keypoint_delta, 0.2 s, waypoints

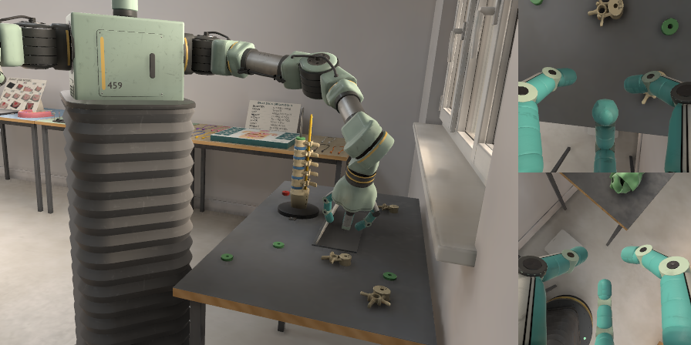R -417 88 598, 13 80 -58, -98 20 4, 44, tips 0 -30 147, 26 15 147, -26 15 147. L 215 360 922, -2 91 42, 97 -8 21, 48, tips 0 32 139, 38 -22 146, 18 11 95. Base. Camera 523, 1 25 97, 100 -5 0

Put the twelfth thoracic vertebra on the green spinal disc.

R500500500t500500500i500500500m500500500 L519510510462501515471501468t500500500i500500500m500500500 B500500500
